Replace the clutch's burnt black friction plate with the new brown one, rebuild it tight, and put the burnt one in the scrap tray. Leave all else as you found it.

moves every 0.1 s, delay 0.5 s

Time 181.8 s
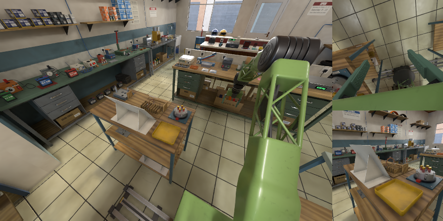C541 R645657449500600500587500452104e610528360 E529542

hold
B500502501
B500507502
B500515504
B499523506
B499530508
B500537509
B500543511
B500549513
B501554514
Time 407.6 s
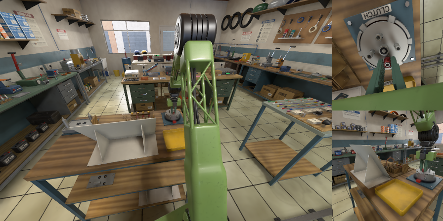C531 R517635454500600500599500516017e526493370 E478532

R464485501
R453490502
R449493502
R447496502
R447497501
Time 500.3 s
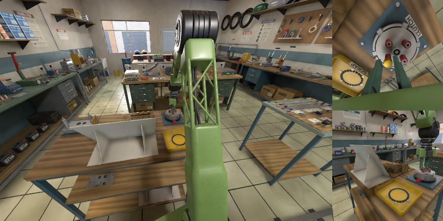C531 R517631454500600500517500599028e526491367 E478532

R500500500501458500500
R500500501500458500500
R500499500500459500500
R500500500500459500500
R500500499500468500500
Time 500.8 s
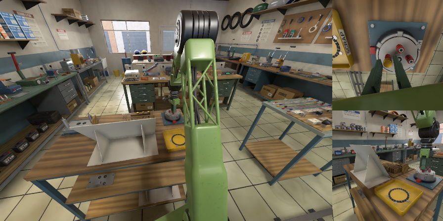C531 R517631454500600500443500582028e526491367 E478532

R500501500500485500500
hold
hold
R500500500500500500472
hold
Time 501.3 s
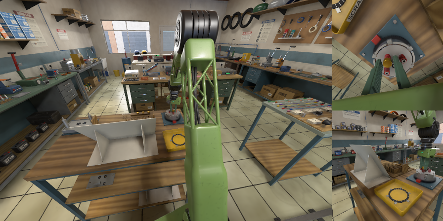C531 R517630454500600500402500519028e526491367 E478532

hold
hold
R500499500500503500500
R500499500500518500500
R500499500500533500500
R500499500500540500500
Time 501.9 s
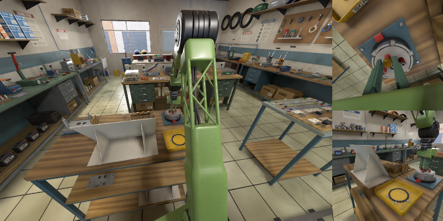C531 R517631454500600500401500512020e526491367 E478532

R500499500500541500500
R500499500500541500500
R500499500500541500500
R500499500500541500500
R500499500500541500500
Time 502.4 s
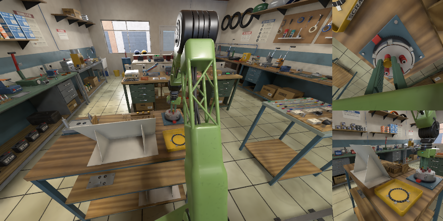C532 R517631454500600500410500544020e526491367 E478532

R500499500500541500500
R500499500500541500500
R500499499500541500500
R500499499500541500500
R500499500500542500500
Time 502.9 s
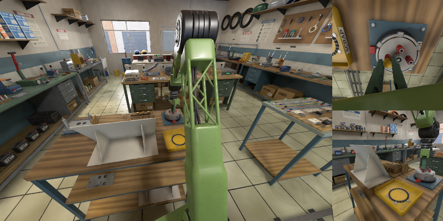C532 R517631454500600500466500594020e526491367 E478532

R500499500500542500500
R500499500500541500500
R500499500500541501500
R500499500500541501500
R500499500500541500500
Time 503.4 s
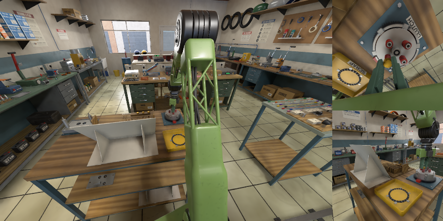C532 R517631454500600500542500591020e526491367 E478532

R499499500500541500500
R499499500500541500500
R500499500500541501500
R500499500500541501500
R499499500500542500500
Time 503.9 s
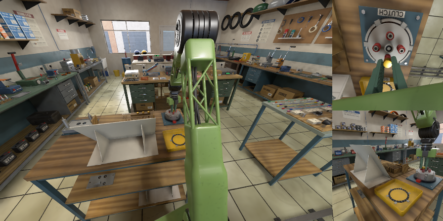C532 R517631454500600500594500535020e526491367 E478532

R499499500500541500500
R499499500500541501500
R500500500500541501500
R500499500501541500500
R499499500501541500500
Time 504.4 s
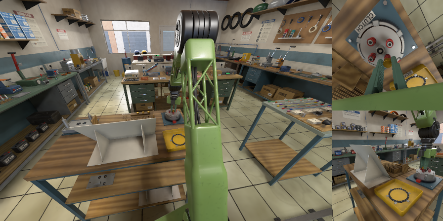C532 R517631454500600500591500459020e526492367 E478532

R499499500500542500500
R499499500500542501500
R499499500501541501500
R500500500500541500500
R500499500500541500500
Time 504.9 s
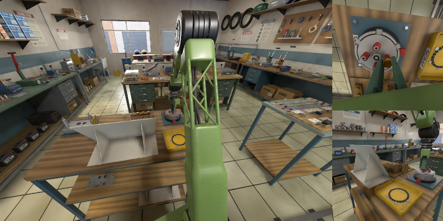C532 R517631454500600500537500407020e526491367 E478532

R499499500500541500500
R499500500500541500500
R500500500500541500500
R500500500500541500500
R500500500500532500500
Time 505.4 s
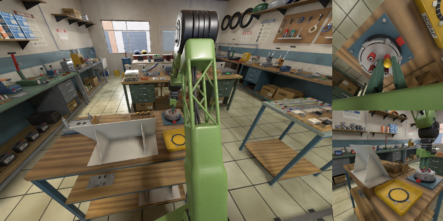C531 R517631454500600500461500408020e526491367 E478532

R500500500500516500500
hold
hold
R500499500500499500510
R500499500500500500508
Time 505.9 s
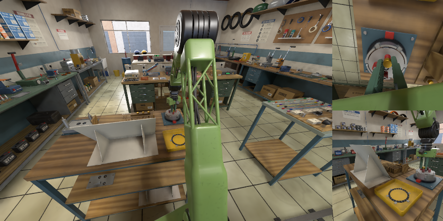C531 R517631454500600500408500460020e526492367 E478532

R500500500500500500500
hold
R500500500500497500500
R500499500500483500500
R500500500500467500500
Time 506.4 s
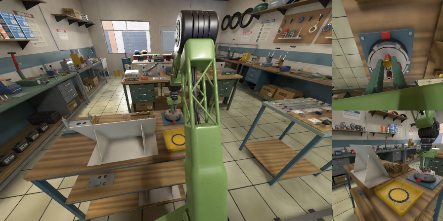C532 R517631454500600500405500467024e526491367 E478532

R500500500500460500500
R500500500500459500500
R500500500500459500500
R499500500500459500500
R500500500500459500500
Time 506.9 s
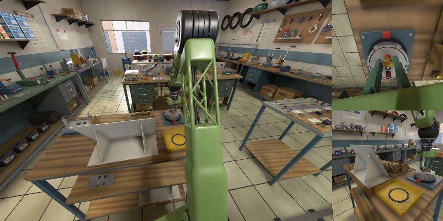C531 R517631454500600500413500452028e526491367 E478532

R500500500500459500500
R500500500500459500500
R500500500500459500500
R500500500500459500500
R500500500500459500500
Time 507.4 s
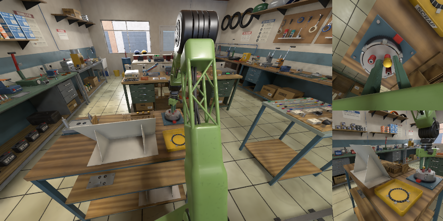C531 R517631454500600500471500404028e526491367 E478532

R500500500500459500500
R500500500500459500500
R500500500500458500500
R500500500500458500500
R500500500500459500500
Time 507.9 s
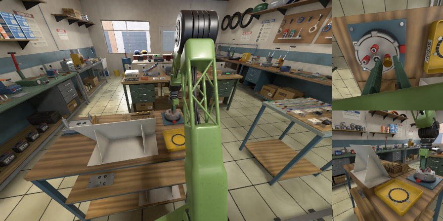C532 R517631454500600500547500412028e526491367 E478532

R500500500500459500500
R500500500500459500500
R500500500500459500500
R500500500500459500500
R500500500500459500500
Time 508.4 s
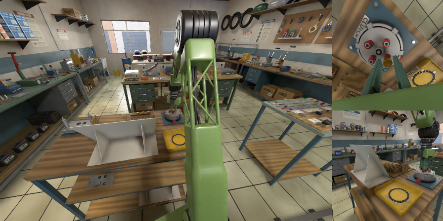C531 R517631454500600500596500470028e526491367 E478532

R500500500500459500500
R500500500500459500500
R500500500500459500500
R500500500500459500500
R500500500500459500500
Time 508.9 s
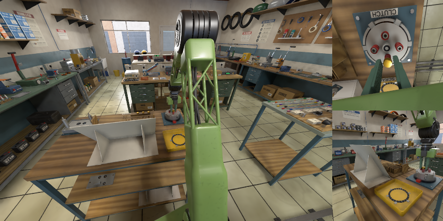C531 R517631454499600500589500546028e526491367 E478532

R500500500500459500500
R500500500500459500500
R500500500500459500500
R500500500501459500500
R500500500501459500500
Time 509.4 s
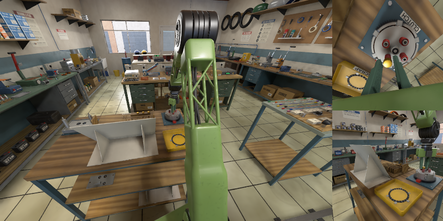C531 R517631454499600500532501595028e526492367 E478532

R500500500500458500500
R500500500500458500500
R500500500500459500500
R500499500500459500500
R500500500500459500500
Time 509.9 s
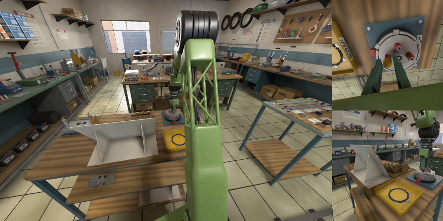C532 R517631454500600500456500590028e526491367 E478532

R500500500500469500500
R500500500500485500500
hold
hold
R500500500501500500472
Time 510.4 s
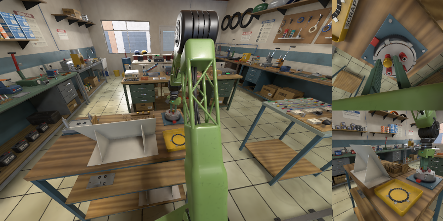C532 R517631454500600500405500533028e526492367 E478532

hold
hold
hold
R500500500500503500500
R500500500500518500500
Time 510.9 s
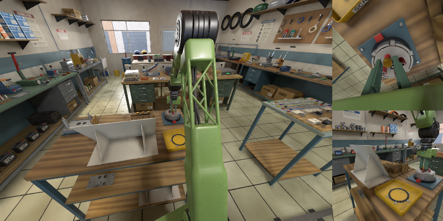C532 R517631454500600500401500512028e526491367 E478532

R500500500500533500500
R500500500499540500500
R500500500499541500500
R500500500500541500500
R500500500500541500500
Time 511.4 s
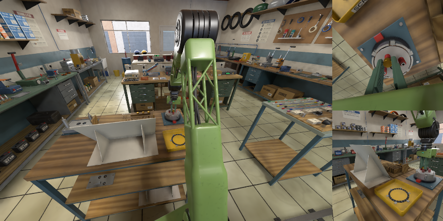C531 R517631454500600501401500517020e526491367 E478532

R500500500500541500500
R500500500500541500500
R500500500500541500500
R500500500499541500500
R500500500500541500500
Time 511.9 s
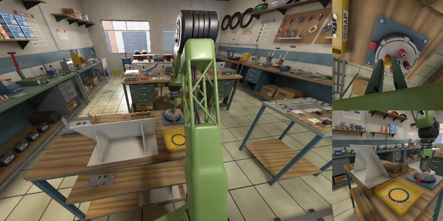C531 R517631454500600500439500580020e526491367 E478532

R500500500500541500500
R500500500500542500500
R500500500500542501500
R500500500500541501500
R500500500500541500500
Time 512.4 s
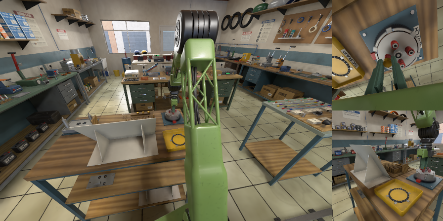C532 R517631454500600500512500599020e526491367 E478532

R500500500500541500500
R500500500500541500500
R500500500500541501500
R500500500500541500500
R500500500500541500500
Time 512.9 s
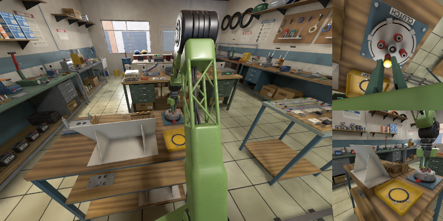C532 R517631454500600500579500562020e526492367 E478532

R499500500500541500500
R500500500500542501500
R500500500500542500500
R500500500500541500500
R499500500500541500500
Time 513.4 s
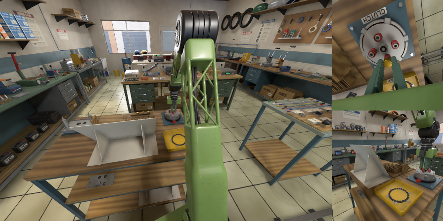C531 R517631454500600500599500489020e526492367 E478532

R500500500500541500500
R500500500500541500500
R500500500501540500500
R499500500501540500500
R499500500500540500500
